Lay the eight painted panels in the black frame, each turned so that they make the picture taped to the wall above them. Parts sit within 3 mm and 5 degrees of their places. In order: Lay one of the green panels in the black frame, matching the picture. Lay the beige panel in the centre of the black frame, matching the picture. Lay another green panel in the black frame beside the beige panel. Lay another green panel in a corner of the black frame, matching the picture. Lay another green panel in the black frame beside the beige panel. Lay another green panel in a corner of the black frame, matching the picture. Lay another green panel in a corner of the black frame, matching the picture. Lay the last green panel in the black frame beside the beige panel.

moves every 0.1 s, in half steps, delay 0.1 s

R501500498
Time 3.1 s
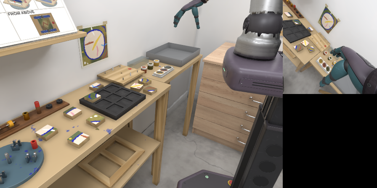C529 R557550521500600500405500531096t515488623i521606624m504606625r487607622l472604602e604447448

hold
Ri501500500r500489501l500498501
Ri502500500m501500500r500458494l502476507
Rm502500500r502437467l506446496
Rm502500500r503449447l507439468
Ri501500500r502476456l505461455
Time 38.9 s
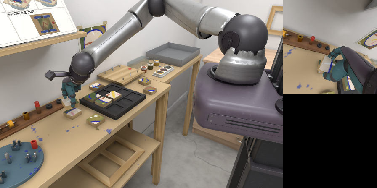C529 R425611429488599501438492578051t515513624i523579626m506579625r490543556l478542551e514516450

R546500574500394496500
R542502568501400492500
R533500560502416494500
R519492555505430498500t500519498i500491499l500500499
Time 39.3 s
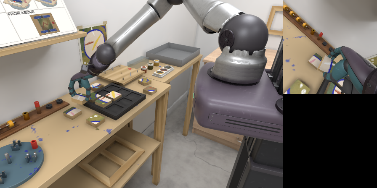C529 R433612440493600495405495532051t515513624i523579626m506579625r490543556l478542551e528505455

R515488549507440498500e420424409
R520488553508436495500e431460428
R531494559512424492500e448492456
R542502570515412489500e460518480
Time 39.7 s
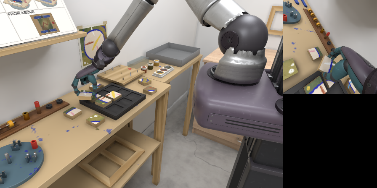C529 R436612448497600497400496495051t514513625i524579626m506579625r490543556l478542551e517491442

R549506577517404489500e473536502
R555506584516404491500e486548518
R558504589513408494500e495558530
R557506584510422497500e500560532
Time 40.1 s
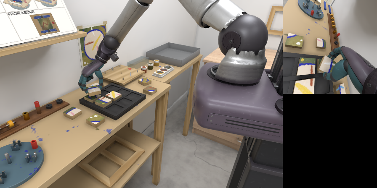C529 R442612460501600505414504449051t514513625i524579626m506579625r490543556l478542551e512494440

R549508573505438498500e505558532
R535508552503458499500e504546523
R521504530
R510502513
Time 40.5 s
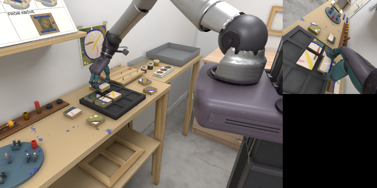C529 R450613472500600509438507422051t514513625i524579626m506579625r490543556l478542551e513503445

R506500502500496500500
hold
hold
R501498498
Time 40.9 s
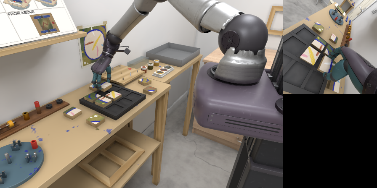C529 R451614474500600510442508419051t514513625i524579626m506579625r490543556l478542551e513504446

R499508497501500498500
R496522499500500496500
R496534499500502496500
R498534499
R503524499
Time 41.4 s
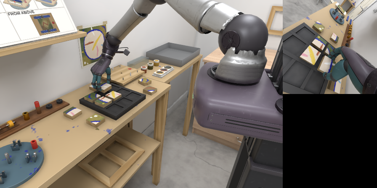C529 R451617474501600509442508419051t514513625i524579626m506579625r490543556l478542551e512507446

R505514498
R506506496499500497500
R503504497498500495500
R501502498496500494500
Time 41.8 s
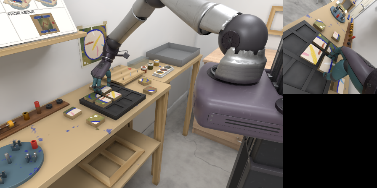C529 R451620474502600509442509419051t514513625i524579626m506579625r490543556l478542551e511509447

R498502499496500494500
R498502499496500494500
R500500500
hold
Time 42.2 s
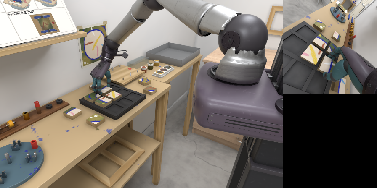C529 R451621474505600507442509419051t514513625i524579626m506579625r490543556l478542551e510512446

hold
hold
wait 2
R501500496t502519497i499491499m500492499
R500500496
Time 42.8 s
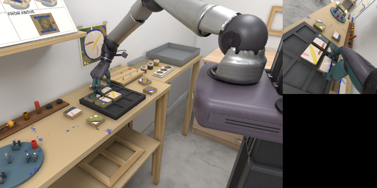C529 R451621474506600506442509419051t514513625i524579625m506579625r490543556l478542551e510513446

hold
hold
hold
hold
Rt501509499i499495499m500495499
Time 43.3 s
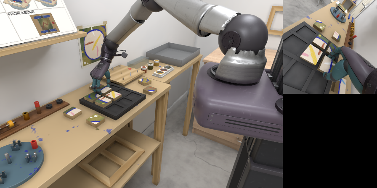C529 R451621474506600506442509419051t515514625i524579626m506580625r490543556l478542551e509513446

Rt499500500i500500501m500499500
Rt500498500i500502500m500502500
Rt500496500i500504500m500505500
Ri500504500m500505500
Rt500497500i500503500
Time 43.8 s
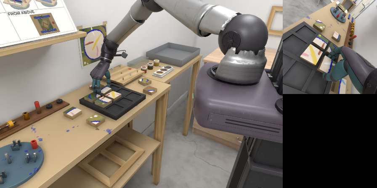C529 R451621474506600506442509419057t515510625i524582626m506582625r490543556l478542551e509513446

Rm500504500
hold
R503498499494500504500
R504496501484500513500m500503500
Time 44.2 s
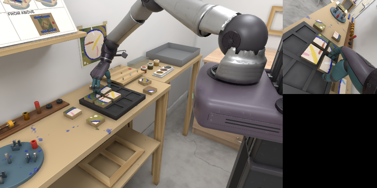C529 R451621474506600506442509419061t514508625i524584626m506584625r490543556l478542551e510513446

R507494505475500520500
R510492506468498526500m500501500
R506492502472498523500m500499500r500498503l500499503
R498494495t500501500m500498500
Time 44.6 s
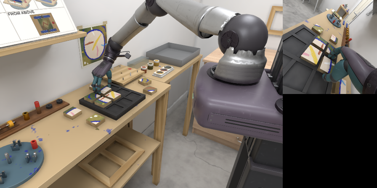C529 R451620474496600493442492419063t514508625i524584626m506587625r490543556l478542551e514517450

R490496487r500498507l501498506
R486498480497500503500r500500504l501499503
R488496482r500499503
R494494487r500500502l500500502
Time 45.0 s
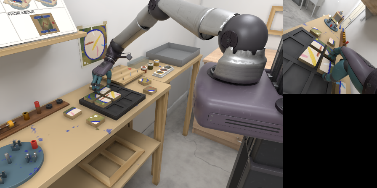C529 R450620472491599487443485419061t514508625i524584626m506585625r490541562l478539556e516521452

R498482495506500496500
R503464499518500488500r500500502
R502458501523500485500t501501500r500500502l501500502
R504466500
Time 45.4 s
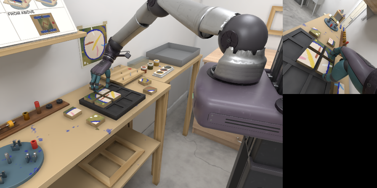C529 R449617472494599492443490418061t514509625i524584626m506585625r490541564l478539558e515518451

R504482500
hold
hold
hold
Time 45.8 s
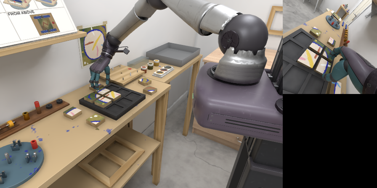C529 R449614472498600498443497418061t515509625i524584626m506585625r490541565l479539559e514511449

hold
R501498475t500498500i500502500m500502500r500499501
R503500448
R502500411e491446473
R504500384503498499500e490434466
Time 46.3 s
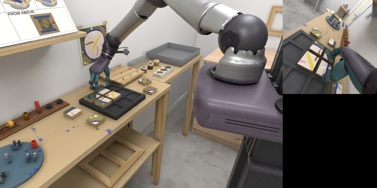C529 R449614468498600498443497418064t515508625i524586626m506587625r490540566l479539559e514509448

R506500363e488430459
R506500352503498497500
R506500346
R507500344501496498500
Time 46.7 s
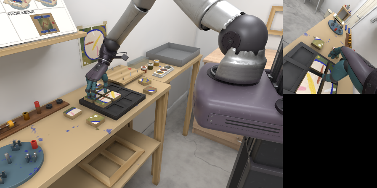C529 R450615448499600499443499418064t515507625i524586626m506587625r490540566l479539559e512499443

R507504350501496498500
R507510361
R505522394503498499500
R504532429
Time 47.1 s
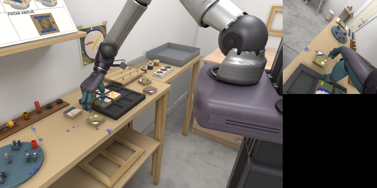C529 R450616425500600500445500417064t515507625i524586626m506587625r490540566l479539559e510492437

R504528463
hold
hold
hold
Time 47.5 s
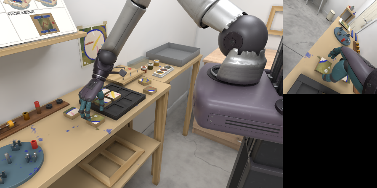C529 R450620419500600501445501416064t515507625i524586626m506587625r490540566l479539559e508493436

hold
R503518499498500499500
R504534500
R504540500
R502534501e488530508
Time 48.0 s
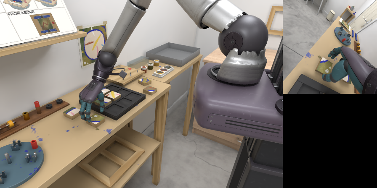C529 R451622419501600500445500416064t515507625i524586626m506587625r490540566l479539559e508495437

Re490518503
R502510501
hold
hold
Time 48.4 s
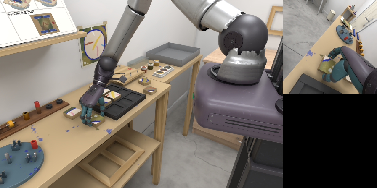C529 R451626419501600500445500417064t515507625i524586626m506587625r490540566l479539559e506498438

hold
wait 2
Rt500504500i500496500m500495500
hold
Rt500504500m500495500
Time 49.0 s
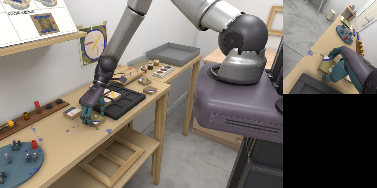C529 R451626419501600500445500416061t515509625i524584626m506585625r490540566l479539559e506499438

Rt500504500i500496500m500495500
Rt500504500i500496500m500495500
Rt500499500i500496500m500498500
Rt500500499i500500499
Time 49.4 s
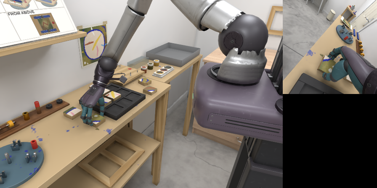C529 R451626419501600500445500416054t515511625i524580626m506580626r490540566l479539559e506499438

Rt500507499i500498499m500497499r500501499
Rt501516498i500495499m500494498r500500497l500500497
Rt501519498i499492499m500492498
R503484499t501517498r500500497
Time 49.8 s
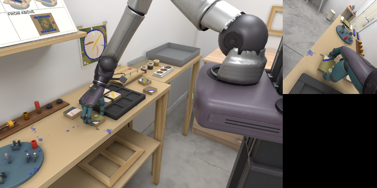C529 R451626419501600500445500416052t515513624i524580625m506580625r490540565l479539558e506499438

R503458499t501518498i499490499m500490498r500500497l501501498
R506438502500516500500r500500497l501501498
R510432506501544498500r500500497l501501498
R515440512502576494500i499491499r500500497l500500498e553432497
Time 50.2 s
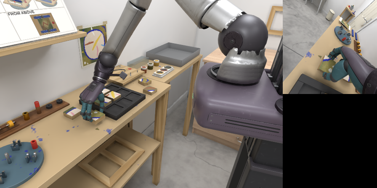C529 R451621419501600500442500418051t515513624i524579625m506579625r490540561l479540555e508495437

R517454517505596491500e558438501
R519464522505606487500r500501497l500500498e554448504
R521472523507612483500e550462509
R522478526504614480500e550478520
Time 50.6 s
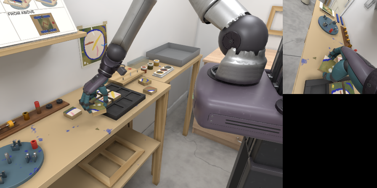C529 R453613422505600500410505456051t516513624i523579625m507579625r490540558l479540553e516485437

R525484525502614479500r499501499l500501499e547496529
R527488525499614480500e541508533
R527490525496614483500e530512529
R522492526495614490500r500501499e515514521
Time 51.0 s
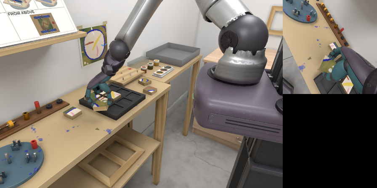C529 R457611425515599494402516515051t516513624i523579625m507579625r490541557l478541552e524483440

R523496524496616494500e504514512
R525498525500616500500e493516506
R525502525505616504500e480518501
R525502523508616507500e468520494
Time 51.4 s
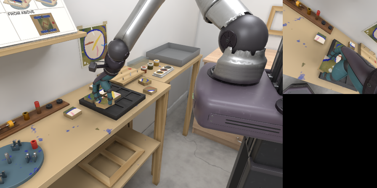C529 R460611429511598483430520569051t516513624i523579625m507579625r490542556l478541551e526485443

R525506523512616509500e457524490
R526506521514616508500e448528484
R528508522518616505500e444532483
R528508522516614502500e446536485
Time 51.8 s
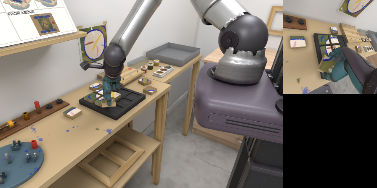C529 R463612433497599486483513598051t516513624i523579625m507579625r490542556l478541551e521488442

R529508524513610499500
R527508523509598499500
R522510519505582498500
R516510513503558499500
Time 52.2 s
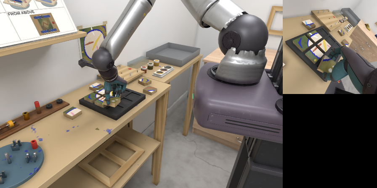C529 R467613437492600496539507592051t516513624i523579625m507579625r490542556l478541551e514493441

R510508506
hold
hold
hold
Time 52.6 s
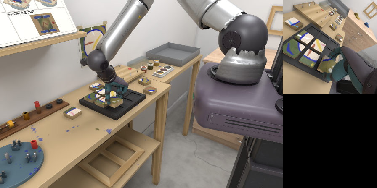C529 R468614438492600499556506583051t516513624i523579625m507579625r490542556l478541551e512496441

hold
R502516501
R504530501500498500500
R504536501
R504530501
